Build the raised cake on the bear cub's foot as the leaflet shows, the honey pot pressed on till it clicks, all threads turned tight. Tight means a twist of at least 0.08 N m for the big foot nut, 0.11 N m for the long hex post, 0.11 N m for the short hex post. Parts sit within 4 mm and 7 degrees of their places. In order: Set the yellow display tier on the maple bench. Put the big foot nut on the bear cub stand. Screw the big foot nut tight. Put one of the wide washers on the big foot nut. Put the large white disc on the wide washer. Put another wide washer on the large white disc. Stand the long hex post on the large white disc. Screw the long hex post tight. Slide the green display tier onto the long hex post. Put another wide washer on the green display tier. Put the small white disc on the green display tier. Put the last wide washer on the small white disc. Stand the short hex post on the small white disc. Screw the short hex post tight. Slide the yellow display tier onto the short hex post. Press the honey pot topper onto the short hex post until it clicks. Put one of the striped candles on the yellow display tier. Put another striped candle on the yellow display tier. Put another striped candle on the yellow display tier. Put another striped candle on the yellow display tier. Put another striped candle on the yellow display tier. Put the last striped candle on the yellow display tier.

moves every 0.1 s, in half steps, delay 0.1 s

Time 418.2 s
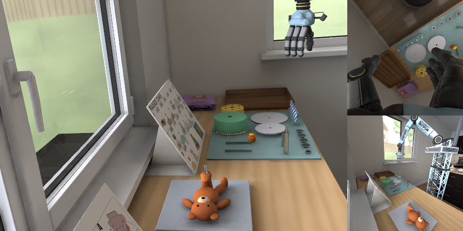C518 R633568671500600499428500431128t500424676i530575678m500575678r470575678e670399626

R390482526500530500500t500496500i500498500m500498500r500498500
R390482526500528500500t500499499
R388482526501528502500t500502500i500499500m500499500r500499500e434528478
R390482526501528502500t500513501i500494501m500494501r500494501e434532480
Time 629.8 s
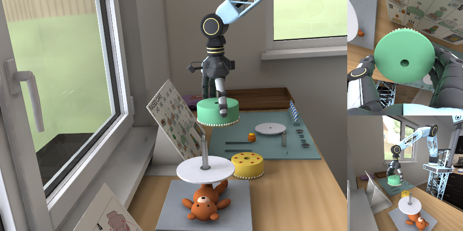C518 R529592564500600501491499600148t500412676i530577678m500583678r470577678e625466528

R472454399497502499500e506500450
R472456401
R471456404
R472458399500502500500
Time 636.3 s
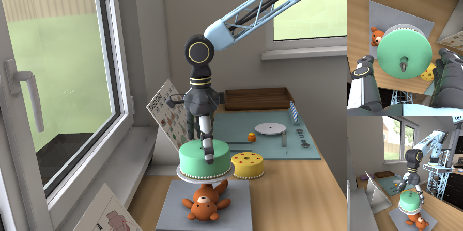C518 R512603503500600500494500600153t500405674i530593677m500594677r470594676e617485502

R500476500
hold
R500496500
hold
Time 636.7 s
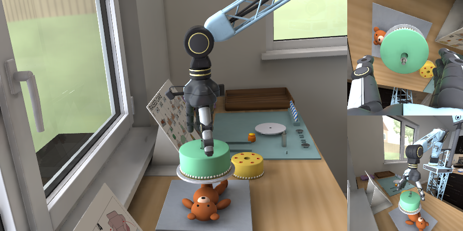C518 R512599503500600500494500600153t500405674i530593677m500594677r470594676e618484502

hold
Ri500502499r500502499
Ri500511495m500499500r500510495
Rt500501501i500521489m500498501r500517491
Rt500502501i500523487m500497501r500522487
Ri500521485r500517489
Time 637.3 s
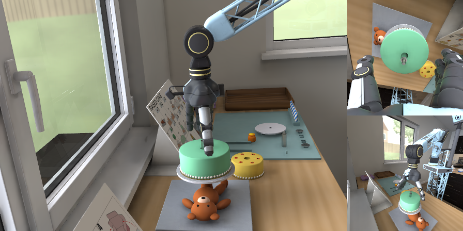C518 R512599503500600500494500600153t500405675i530607670m500593677r470606671e618484502

Rt500502501r500514490
Rr500510492
Ri500505496r500506495
hold
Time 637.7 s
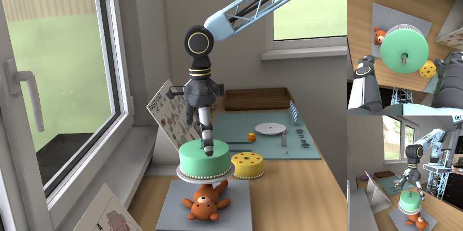C518 R512599503500600500494500600153t500407676i530619662m500591678r470623658e618484502

R507496506t500504500m500495500
R521488515t500507500m500492500
R542486531502502499500t500510500m500490500
R564490548t500510500i500502498m500490500
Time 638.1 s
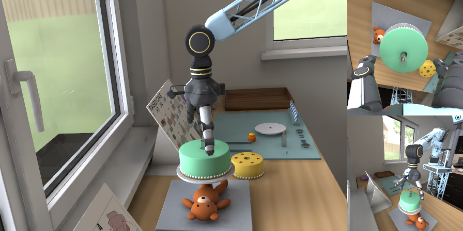C518 R514597505500600500494500600149t500412676i530623659m500584678r470625657e621479503

R579500560503502501500t500510499m500490500
R585504566503502501500t500508499m500489500
R587508565504502499500t500507500m500489500
R587514565504502499500t500506500m500489500
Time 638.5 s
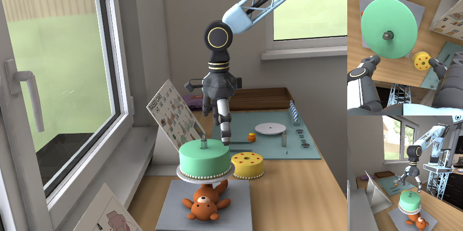C518 R530597517499600502496498600125t500424676i530622660m500571678r470625657e630466506

R585520564504502499500t500507500m500489500
R585524564t500508500m500488500
R582528563504502499500t500508500m500488500e525474514
R582532563504504499500t500508500m500488500e520478514
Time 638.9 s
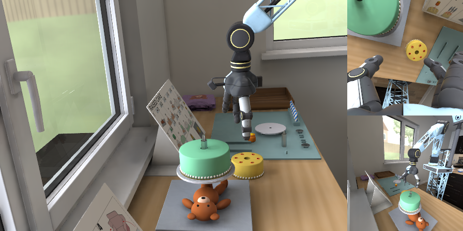C518 R548602531499600503497497600104t500431676i530622660m500558678r470625657e636458511

R582532563t500509500m500488497e517478517
R582532563502502499500t500509499m500488491e514480525
R582534563504502499500t500510500m500489487e513482527
R581532561504502499500t500510500m500490486e511484528
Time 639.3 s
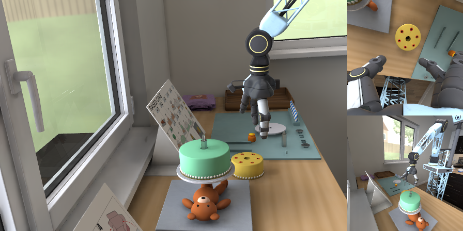C518 R565609544499600505499495600079t500440676i530622660m500542672r470625657e640454516

R582532563504502499500t500510500m500496492
R582534563t500510496m500496495
R582534563502502499500t500510491m500497498
R582532563502502499500t500511486
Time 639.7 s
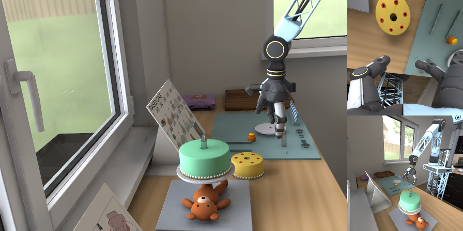C518 R581616557500600507499493600059t500452674i530622660m500534661r470625657e641451524

R582534563504502499500t500511485
R581534561504502499500t500509492m500498499
R581538561504504499500t500502503i500501499m500494498r500497503
R580540561t500496502i500503497m500499500r500500499
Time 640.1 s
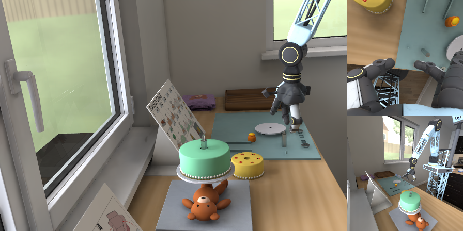C518 R598623570500600509501491600044t500465660i530622660m500531660r470625657e640451534

R575548557503502501500t500499497m500501500
R567558551t500502495m500503501r500501499
R551560538502502499500t500501499i500503497m500499499
R530554523t500503501i500500499m500493498r500501499
